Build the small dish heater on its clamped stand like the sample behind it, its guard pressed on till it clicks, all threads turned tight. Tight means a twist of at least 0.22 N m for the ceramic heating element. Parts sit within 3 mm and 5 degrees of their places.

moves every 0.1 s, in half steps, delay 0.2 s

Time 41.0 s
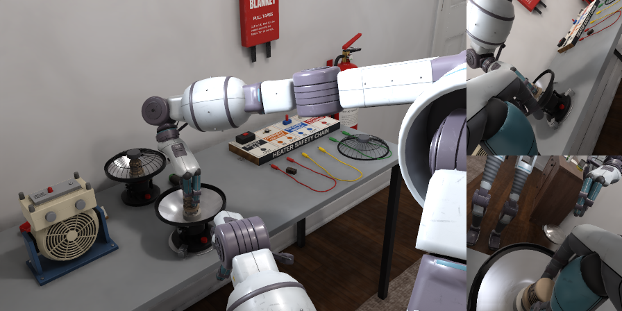C528 R461682536501600500543500410019t522531654i523583655m509556579e548605527 L484678466468591527503530405046t522488653i521397655m509446593e535671324

hold
hold
hold
hold
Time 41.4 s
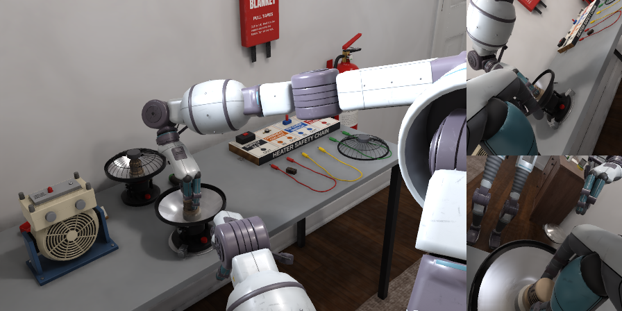C528 R461684536501600500543500410019t522531654i523583655m509556579e547606525 L483678466468591527503530405046t522488653i521397655m509446593e535671325

hold
R500500500498508500500
R500500500498520502500
R500498500498542502500
R500498502498562500500
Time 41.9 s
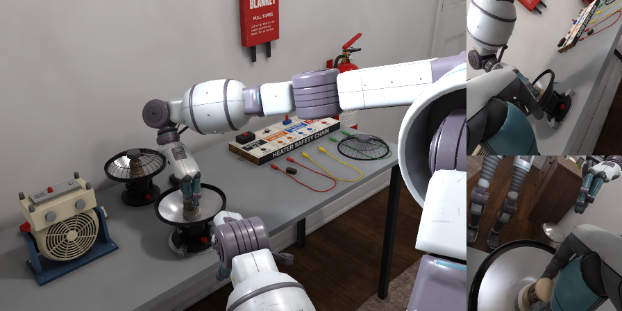C528 R461684535501600500541500409019t522531654i523583655m509556579e547606526 L483678466468591527503530405046t522488653i521397655m509446593e535671324

R500498504498582500500e605534607
R500498504498596502500
R501496506498600502500
R501496506496598502500e614522582
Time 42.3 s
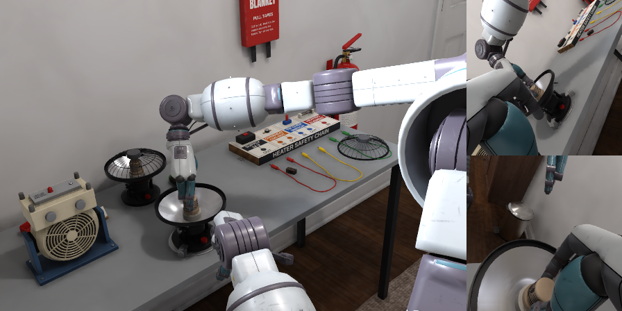C528 R461685535501600501493501400018t522531654i523584655m509556579e562612544 L483678466468591528503530405046t522488653i521397655m509446593e535671324

R501496506498592504500
R501496506498582504500
R501496506498576504500t500515496i502482495
R501496506498572502500
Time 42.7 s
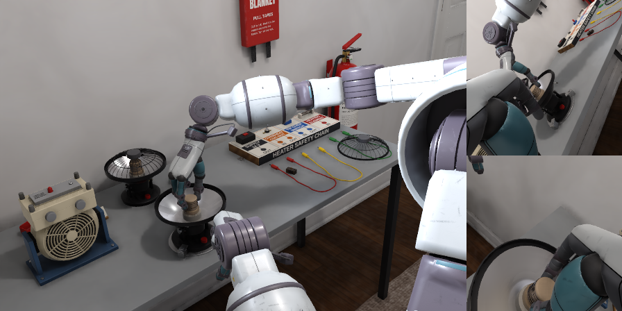C528 R461685536501600501433501426018t523532654i523585655m509556579e584616560 L483677466468591528503530405046t522488653i521397655m509446593e535671324

R501496506500568502500
R501496506500566502500e530496517
R501496508500568502500
R503496508500568502500
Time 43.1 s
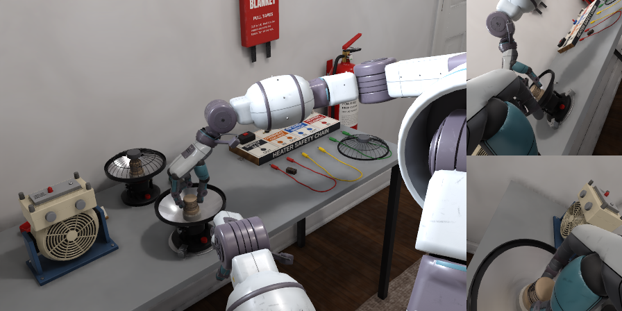C528 R461685536501600500406501467018t522532653i523585655m509556579e595615567 L483678465468591527503530405046t522488653i521397655m509446593e535671324

R503496508502568500500
R503496508502576500500
R503498508502584500500
R505498507502592500500e464530466
